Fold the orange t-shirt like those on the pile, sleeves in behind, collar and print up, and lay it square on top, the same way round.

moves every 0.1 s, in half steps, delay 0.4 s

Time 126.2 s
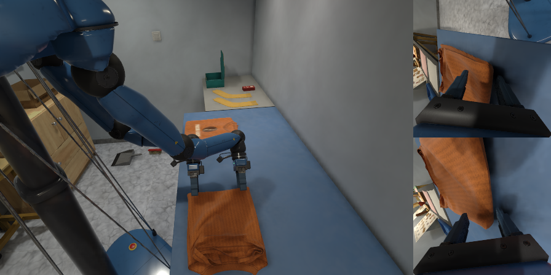C533 R531679419504574432497568573062e471611409 L479679414503574432497568574062e401611452

L499500498
hold
hold
R498498496500500500491 L499500498500500500492
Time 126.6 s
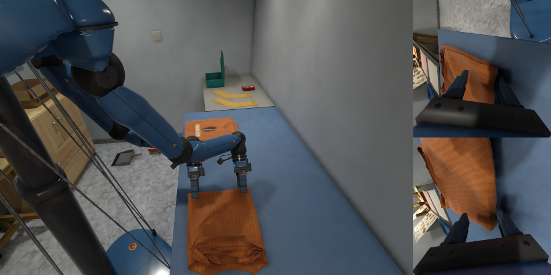C533 R531679416504573432497568573062e470612407 L479679411503574432497568574062e401611451

R499498492500500500482 L498500496500500500483
R500500491 L500500496
R501500493500500500474 L500500496500500500482
R501502497 L500500500
R499504503500500500482 L500504504500500500490
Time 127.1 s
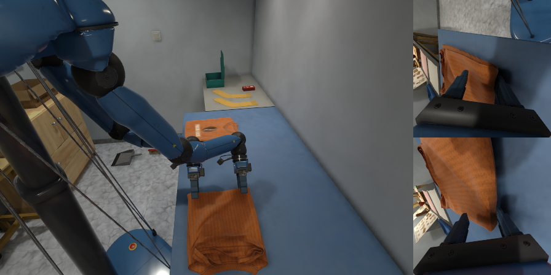C533 R531679416504573432497568573062e470612407 L479679411503574432497568574062e401611451

R499504507 L499506507
R499504507500500500490 L499504507500500500490
R501506506 L501504506500500500490
R500506504500500500492 L500506504500500500492
